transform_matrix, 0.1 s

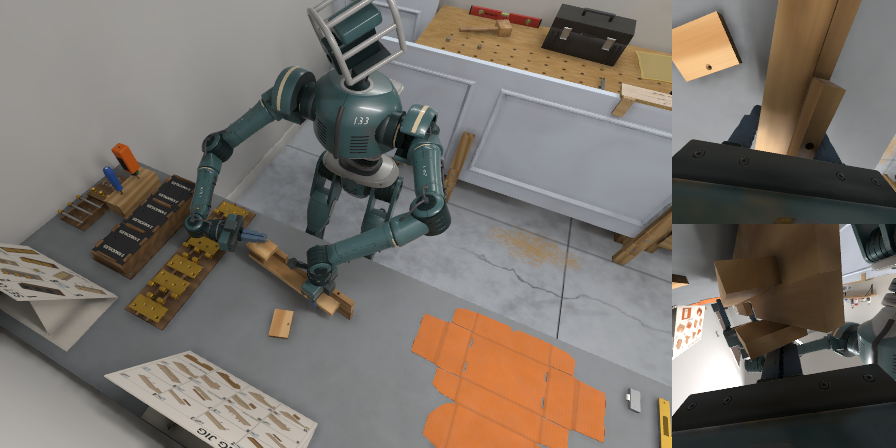R 457 -100 139, -35 93 -12, -94 -35 1, 2. L 512 135 62, 0 0 -100, -99 17 0, 58. Base. Camera 929 385 1067, -54 -26 -80, -46 89 2
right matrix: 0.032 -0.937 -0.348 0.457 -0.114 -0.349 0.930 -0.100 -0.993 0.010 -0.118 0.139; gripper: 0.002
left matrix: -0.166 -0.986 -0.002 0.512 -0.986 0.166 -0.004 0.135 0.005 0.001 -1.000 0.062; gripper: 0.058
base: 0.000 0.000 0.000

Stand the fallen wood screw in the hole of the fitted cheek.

right matrix: 0.033 -0.937 -0.347 0.457 -0.115 -0.349 0.930 -0.101 -0.993 0.010 -0.119 0.137; gripper: 0.000
left matrix: -0.165 -0.986 -0.001 0.512 -0.986 0.165 -0.003 0.135 0.003 0.000 -1.000 0.062; gripper: 0.018
